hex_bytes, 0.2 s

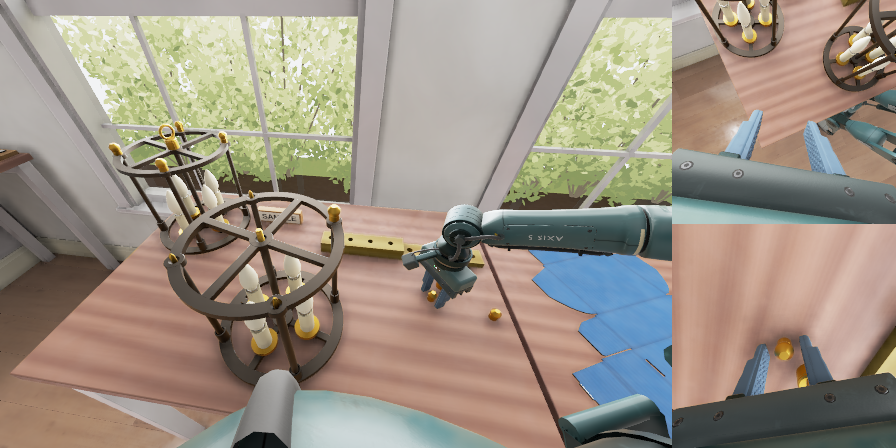R 224 498 325, 0 100 -1, -38 1 92, 38. L -511 163 240, 29 90 31, 73 0 -69, 51. Base. Camera 517, 0 66 75, 100 0 0

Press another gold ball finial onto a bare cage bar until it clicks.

7FD7FE80E800800800A86800800800800800800890800800800
